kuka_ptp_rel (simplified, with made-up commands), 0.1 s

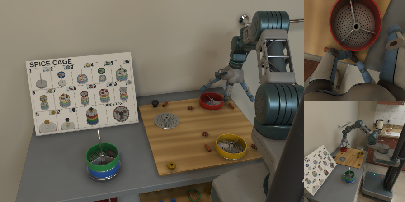R joints 6 10 50 81 -9 48 17, 687 -105 28, 5 9 -99, 90 -44 0, 26, tips 0 -22 157, 115 0 145, 0 23 157, -118 0 143. Torso joints 574. Base. Camera -318 449 744, 81 -16 -56, -20 -98 -1

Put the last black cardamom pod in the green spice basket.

PTP_REL {A1 -0.09, A2 0.03, A3 -1.27, A4 0.27, A5 -0.17, A6 0.96, A7 0.29}
GRIP(11.4)
